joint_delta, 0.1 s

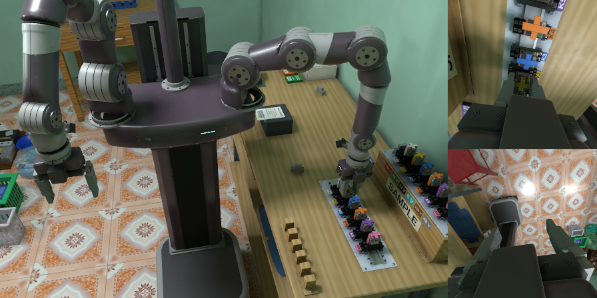R joints 20 -10 41 115 0 34 -20, 306 -277 325, 0 0 -100, 0 -100 0, 94. L joints 66 67 4 107 6 2 -72, 204 512 67, 0 0 -100, 0 -100 0, 33. Torso joints 857. Base. Camera 985 2 985, -75 10 -65, 16 99 -3

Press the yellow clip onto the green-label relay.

R500501501500500499500500 L500502499498496502504515 B500500500
